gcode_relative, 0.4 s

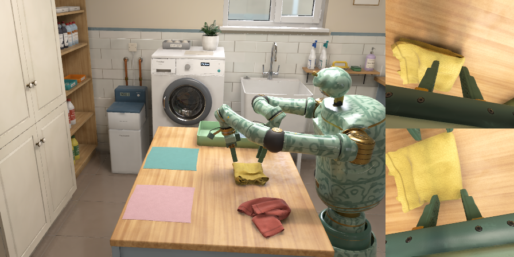R 441 21 68, 26 7 -96, 6 -100 -5, 40. L 557 29 71, -26 3 -97, 4 -100 -4, 40. Base. Camera 661 1519 778, 6 -93 -36, -100 -6 1

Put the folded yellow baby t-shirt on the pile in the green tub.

T1 G91 G1 X-0.6 Y-9.5 Z-3.1
T2 G91 G1 X-2.2 Y-9.4 Z-2.4
